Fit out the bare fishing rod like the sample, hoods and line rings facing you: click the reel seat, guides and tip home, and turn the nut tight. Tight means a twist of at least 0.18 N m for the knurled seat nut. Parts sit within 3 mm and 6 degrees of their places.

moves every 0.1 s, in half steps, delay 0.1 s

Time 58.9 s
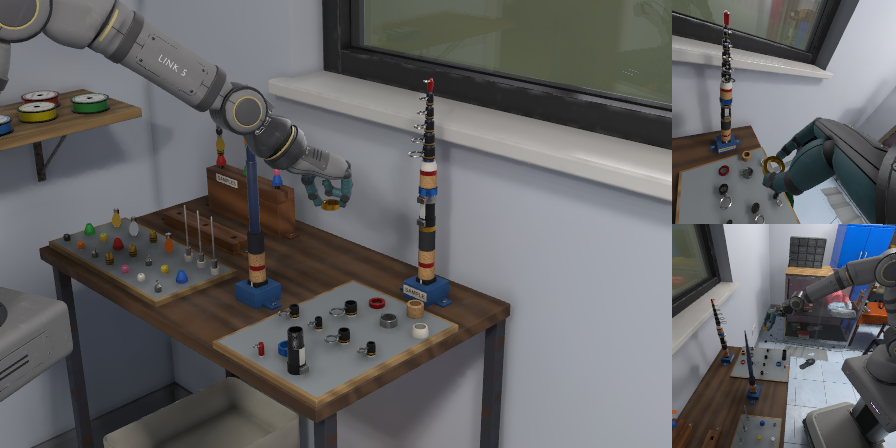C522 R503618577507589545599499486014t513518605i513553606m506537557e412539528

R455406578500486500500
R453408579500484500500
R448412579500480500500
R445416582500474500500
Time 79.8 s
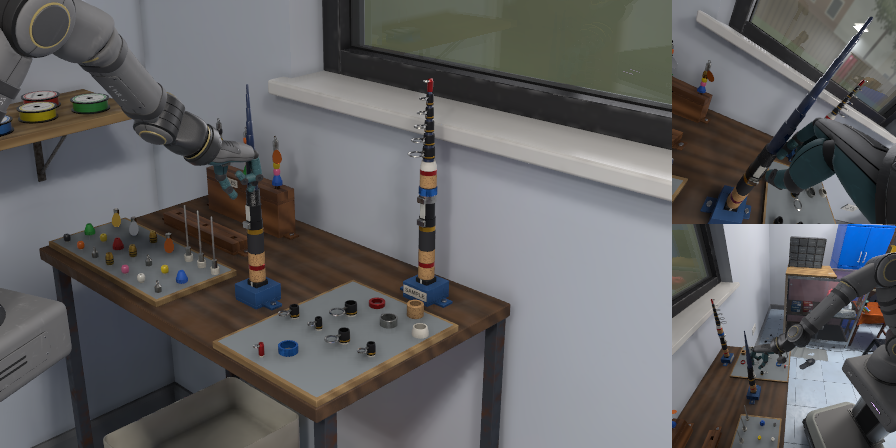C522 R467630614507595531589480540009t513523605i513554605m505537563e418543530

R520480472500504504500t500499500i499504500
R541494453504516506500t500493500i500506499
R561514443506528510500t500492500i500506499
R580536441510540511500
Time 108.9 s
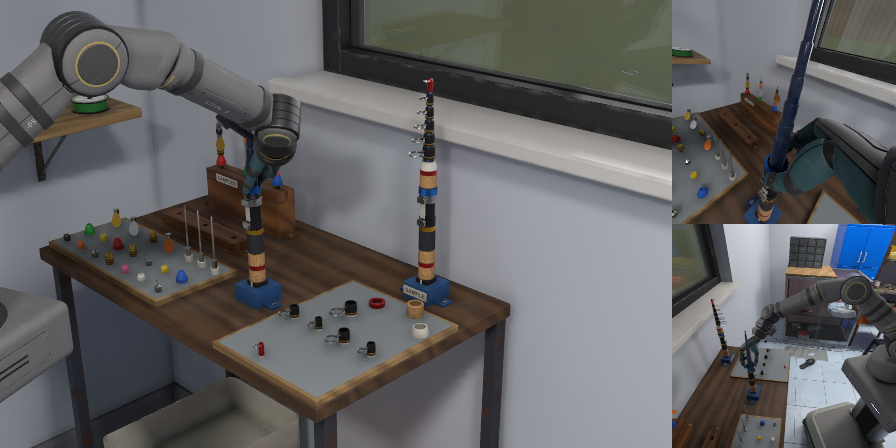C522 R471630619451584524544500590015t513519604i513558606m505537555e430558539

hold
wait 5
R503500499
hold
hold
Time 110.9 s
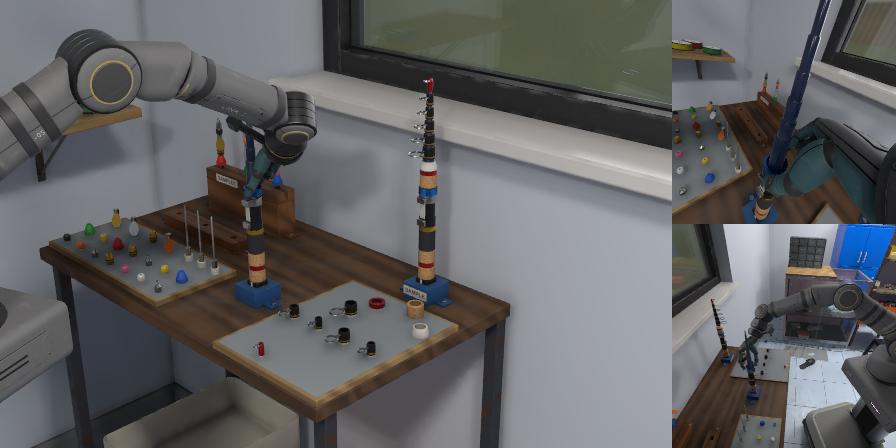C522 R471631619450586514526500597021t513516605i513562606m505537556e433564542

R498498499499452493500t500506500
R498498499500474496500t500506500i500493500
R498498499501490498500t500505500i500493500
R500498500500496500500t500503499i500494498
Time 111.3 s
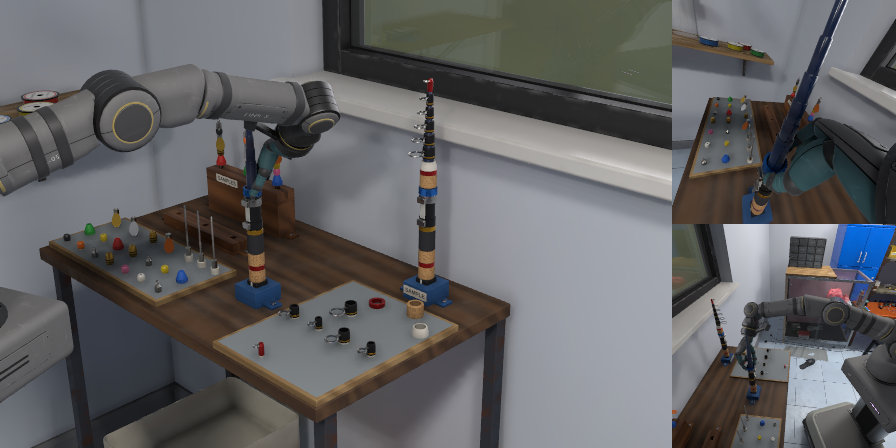C522 R471631619454589496492500600016t513519605i513559606m505536562e436578547

Rt500509498i501490497m500500498
R500500500500504500500t501514496i502486495m500500497
R500498500500526500500t501515496
R501498498502548501500i502486496m500500497
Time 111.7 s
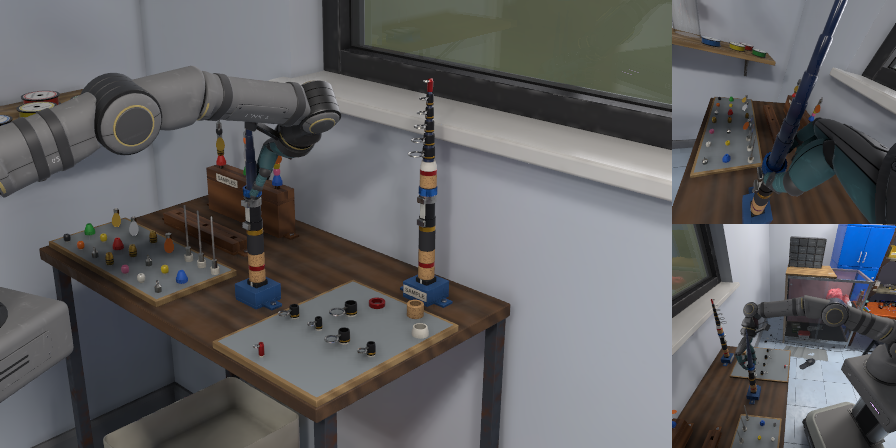C522 R471631619454589496492500600014t513519604i513556605m505536560e436579548

R500496496502572501500m500500497
R497496492500598500500e439370457
R495498491500618500500m500500497
R493498488498634499500
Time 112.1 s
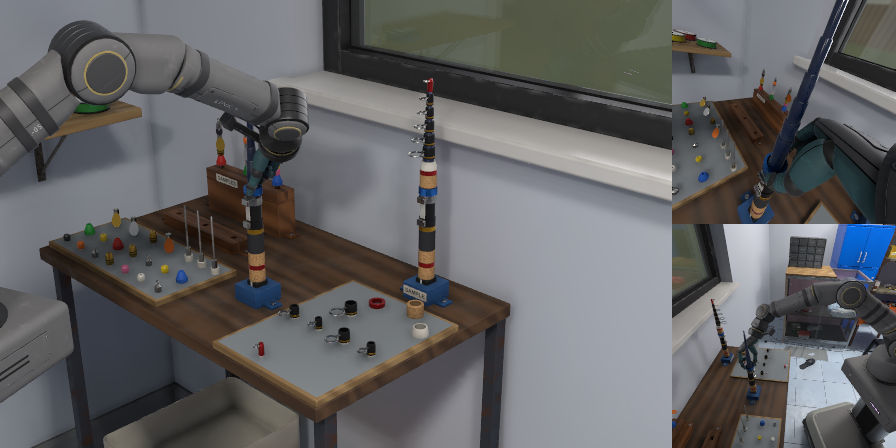C522 R471631620456588518537500593014t512520604i513557605m505537557e431561541

R494502484498630499500
R494502486498606499500m500500498
R495502491498576499500
R497504496498558499500
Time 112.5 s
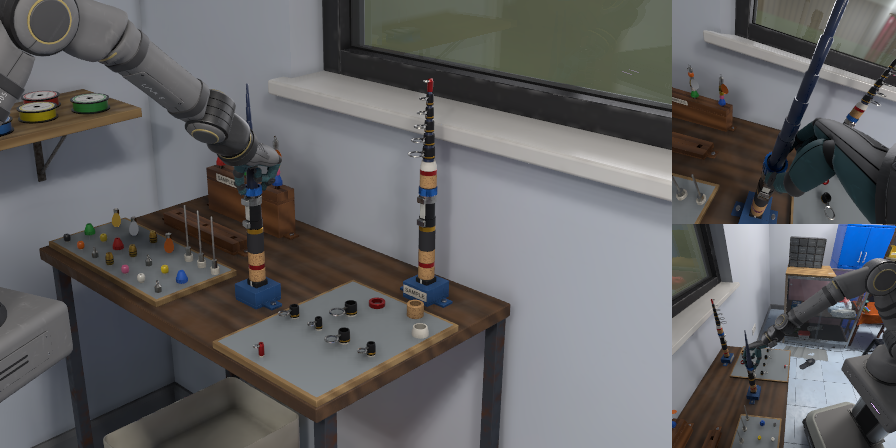C522 R471631618479588542589500545014t512520604i513557605m505537555e416545538

R496504500497552501500m500501499
R496504500500550500500
R496502500500552500500e372536596
R497502501498556499500e360564601
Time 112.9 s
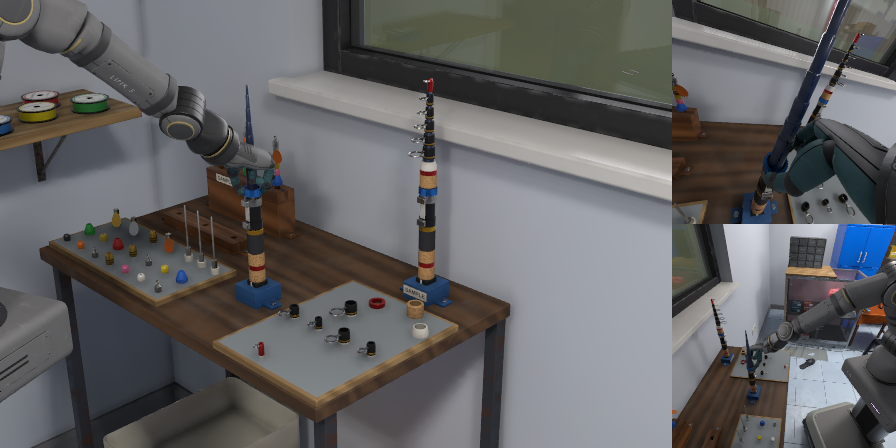C522 R470631618492588546599501514014t512520604i513557605m505537553e401544549

R496500503498560499500
R496496505497562496500
R496496505499568497500
R495496506499584497500
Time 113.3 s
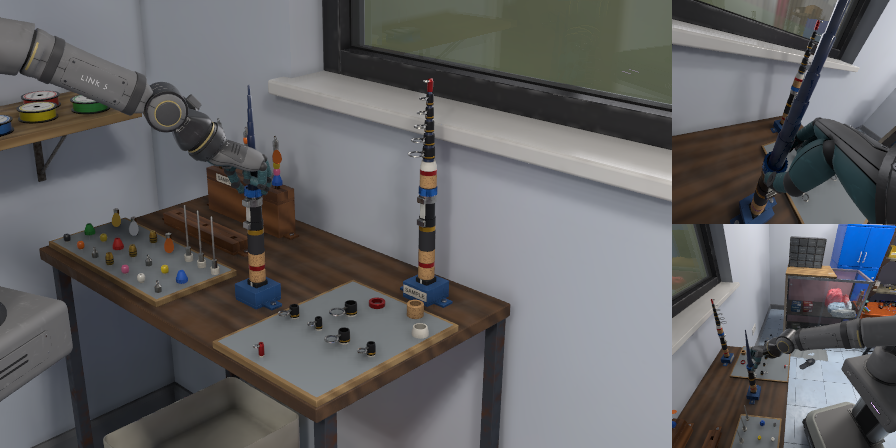C522 R470631618509588546598502479014t512520604i513557605m505538553e378557565

R494498508498604499500
R492498507498620499500
R495500506498626499500
R496500503497614496500t504514497m500500499
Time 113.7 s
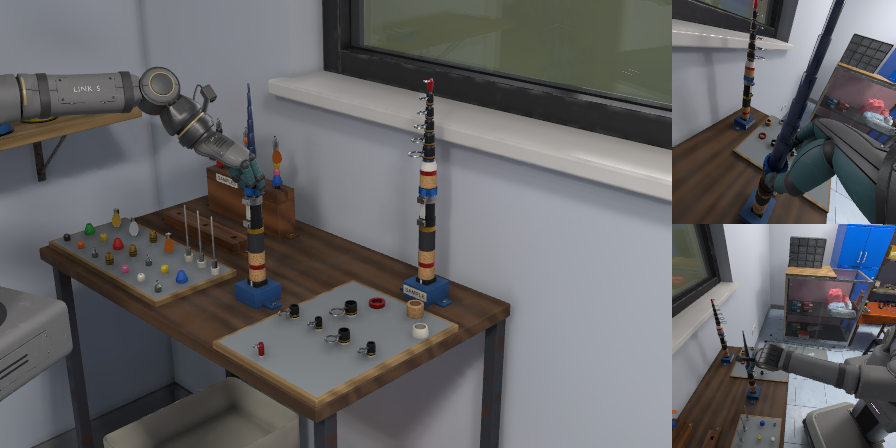C522 R470631619533589532567502426014t511520604i513557605m505538553e369585576

R500502500498596499500
R502500496498564499500
R503500495499534502500
hold
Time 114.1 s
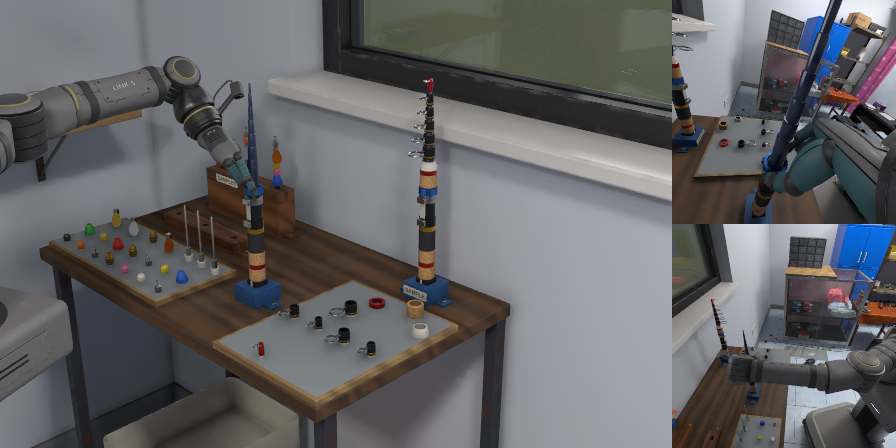C522 R470631619546588510521500402014t512520604i513557605m505538552e391592578

hold
hold
hold
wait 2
R503498499
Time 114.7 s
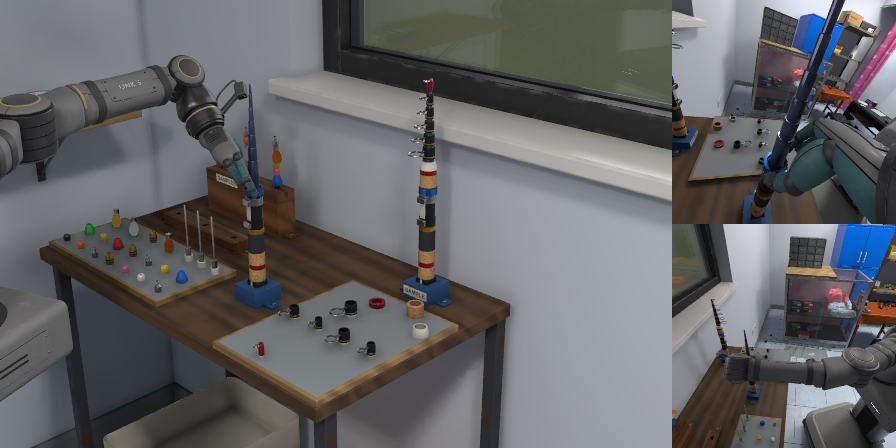C522 R470631619546589508519500402014t513520604i513557605m505537552e394592577

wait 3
Rt502509498i501491498
R501498498500498500500t500502500i500498500
R501498498500496500500t500499500i500501500
R501498498500490500500t500499500i500501500
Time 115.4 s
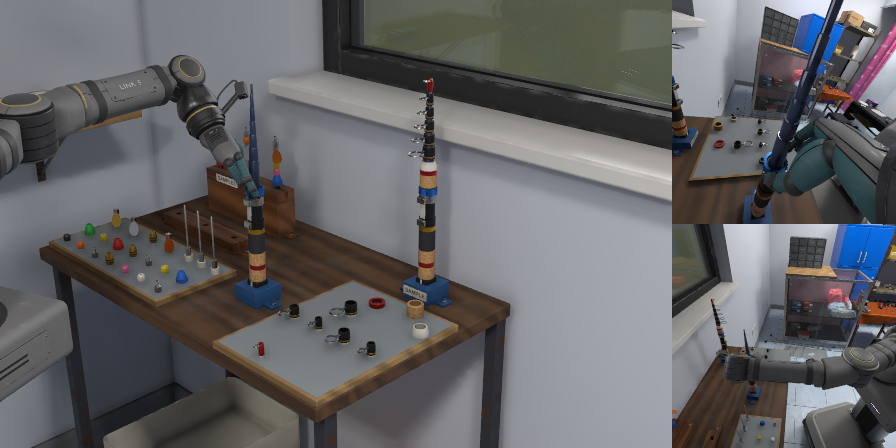C522 R470631619546589509519500402016t512519604i513558606m505537552e394592577

R501498498500468500500t500498500i500502500
R502498496502442501500t500498500i500502500e389494500
R503498493502412501500t500495500i500506500m500499502
R506498492501388498500i500505500m500499506
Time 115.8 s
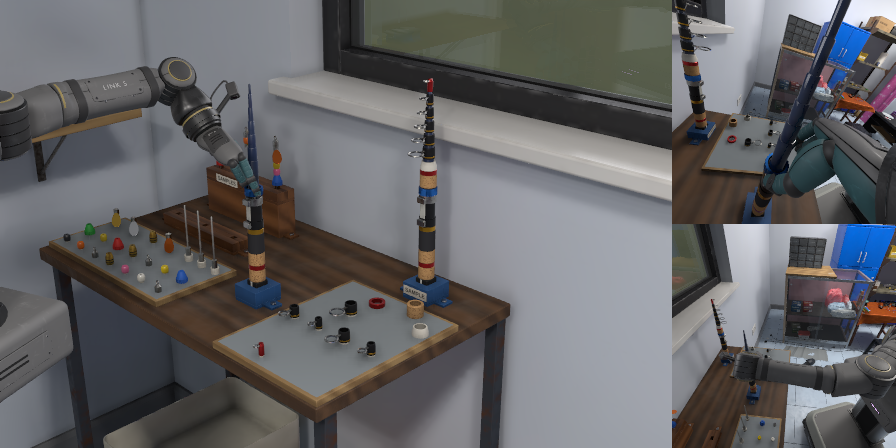C522 R470631619543589517535501406019t512517604i513560606m505537552e385591578

R507498490501378498500t500498500m500499507
R508500488499382497500m500499506
R508502488499392497500m500500504
R506502492499412497500m500501503
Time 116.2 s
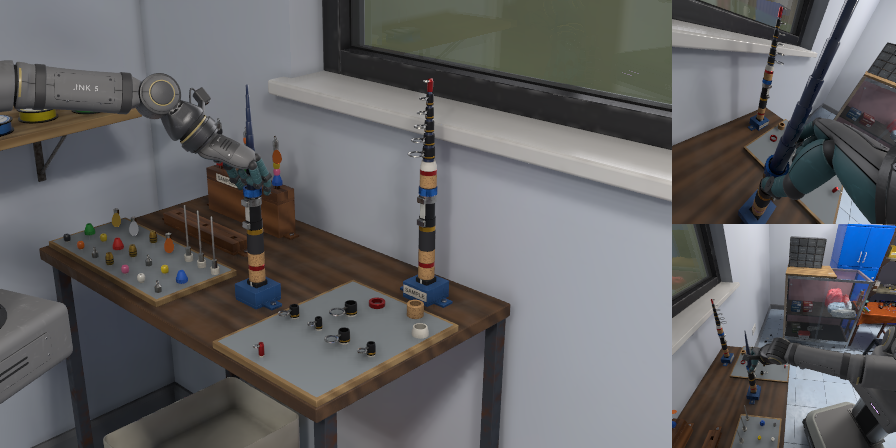C522 R470631619522589541586502450024t512514604i513565606m505536559e369578574

R504500495501430498500m500501502
R504498500501442498500
R504496502501446498500
R505494503501444498500e636434403
